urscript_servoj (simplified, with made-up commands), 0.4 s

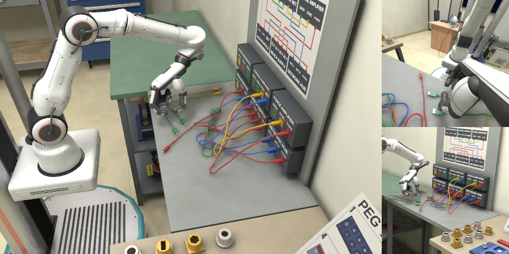R joints -18 24 90 -64 137 147, 489 38 54, 5 -40 -91, -99 -14 0, 7, tips 24 46 154, 25 88 156, 9 62 105, -14 57 94, -30 55 85. Torso joints 320. Base. Camera 428 -953 775, 11 78 -62, 99 -16 -3
servoj([-0.3176, 0.4236, 1.5676, -1.1249, 2.3871, 2.5709])
rq_move(242)
set_thumb([0.024, 0.046, 0.154])
set_index([0.025, 0.088, 0.156])
set_middle([0.009, 0.062, 0.105])
set_ring([-0.014, 0.057, 0.094])
set_little([-0.030, 0.055, 0.085])
set_torso([0.320])
set_base([0.000, 0.000, 0.0000])

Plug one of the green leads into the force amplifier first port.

servoj([-0.3167, 0.4275, 1.5790, -1.0944, 2.3536, 2.5904])
set_middle([0.009, 0.061, 0.106])
set_little([-0.030, 0.055, 0.084])
set_base([0.000, 0.000, 0.0002])
